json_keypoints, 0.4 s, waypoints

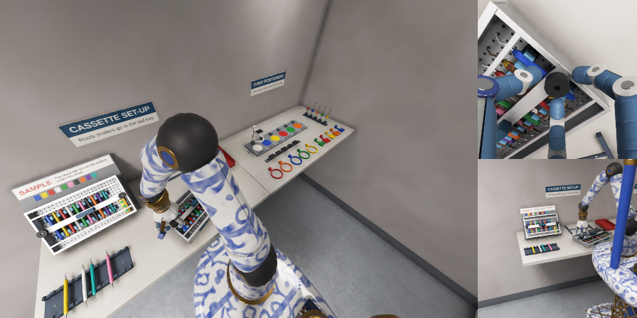R 397 131 63, 1 1 -100, 85 52 1, 38, tips 0 -27 146, 23 13 146, -24 13 147. Base. Camera 3 99 734, 55 -45 -71, -64 -77 0
{"arm": {"points": [396.0, 130.5, 183.4, 372.9, 116.2, 63.0, 421.9, 146.3, 63.8], "thumb": [0.0, -27.0, 146.5], "index": [23.0, 13.0, 146.2], "middle": [-23.5, 13.2, 146.9]}, "base": [0.0, 0.0, 0.000]}

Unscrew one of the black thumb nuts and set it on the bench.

{"arm": {"points": [396.5, 131.5, 183.8, 370.2, 142.5, 63.7, 424.1, 121.1, 63.9], "thumb": [0.0, -26.9, 146.5], "index": [23.3, 13.2, 146.3], "middle": [-23.7, 13.2, 146.9]}}
